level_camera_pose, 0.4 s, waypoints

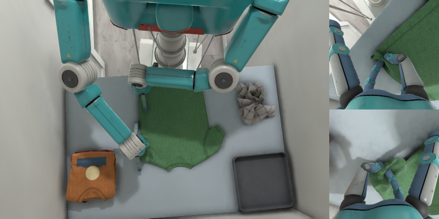R -109 1119 -5, 0 100 0, 100 0 8, 9, tips 0 -12 123, 96 0 109, 0 11 122, -96 0 108. L -90 1119 238, 0 100 0, 99 0 10, 8, tips 0 10 123, 96 0 108, 0 -11 123, -92 0 112. Base. Camera 1932, 0 99 13, 100 0 0
R473780249500600500600500508009t500500500i500500500m500500500r500500500 L477780310500600500599500510008t500500500i500500500m500500500r500500500 B500500500

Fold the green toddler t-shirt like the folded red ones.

R473781249500600500600500508000t500508500m500496501r499500500 L478781309501600500599499510000t500493501m500505501r497500497
